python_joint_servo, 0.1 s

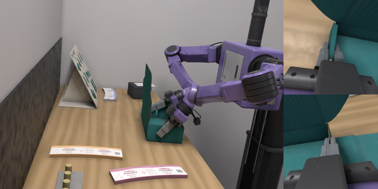R joints 82 41 58 136 -145 -114 152, 437 -116 55, 88 -2 -47, -3 -100 -1, 2. L joints 93 59 61 136 -125 -77 114, 448 169 41, 59 -5 -80, -4 -100 3, 15. Torso joints 776. Base. Camera 718 1365 507, -14 -96 -25, -99 12 11
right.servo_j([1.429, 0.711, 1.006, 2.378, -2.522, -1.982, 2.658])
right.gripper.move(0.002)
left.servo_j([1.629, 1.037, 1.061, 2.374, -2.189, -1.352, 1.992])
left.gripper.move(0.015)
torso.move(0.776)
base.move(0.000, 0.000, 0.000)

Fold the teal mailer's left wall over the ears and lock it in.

right.servo_j([1.414, 0.705, 0.991, 2.355, -2.546, -1.991, 2.677])
right.gripper.move(0.000)
left.servo_j([1.639, 1.050, 1.054, 2.365, -2.172, -1.363, 1.970])
left.gripper.move(0.008)
